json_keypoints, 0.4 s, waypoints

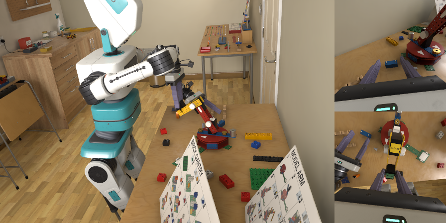R 342 48 994, 5 -2 -100, -24 -97 0, 39. L 506 188 863, 79 -44 -43, -49 -87 0, 72. Base. Camera 588 -1322 1607, -20 88 -42, 98 17 -10
{"right": {"points": [335.9, 50.2, 1114.2, 349.1, 76.8, 994.2, 335.0, 19.5, 994.5]}, "left": {"points": [411.9, 241.1, 914.8, 483.9, 148.0, 863.3, 529.0, 228.1, 863.5]}, "base": [0.0, 0.0, 0.000]}

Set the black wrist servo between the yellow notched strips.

{"right": {"points": [341.0, 48.5, 1105.7, 353.6, 72.6, 985.7, 340.8, 20.3, 986.0]}, "left": {"points": [411.9, 241.0, 914.9, 484.0, 147.8, 863.4, 529.0, 227.9, 863.6]}, "base": [0.0, 0.1, 0.000]}
